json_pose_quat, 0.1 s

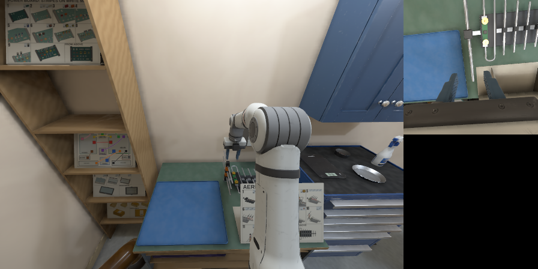R 607 -37 1118, 1 0 -100, -1 -100 0, 46. Base. Camera 12 148 1619, 86 -2 -51, -2 -100 0
{"arm": {"position": [0.607, -0.037, 1.118], "rotation": [0.002, -1.000, 0.005, -0.005], "gripper": 0.046}, "base": [0.000, 0.000, 0.000]}

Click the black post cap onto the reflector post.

{"arm": {"position": [0.599, -0.037, 1.123], "rotation": [0.002, -1.000, 0.005, -0.002]}}
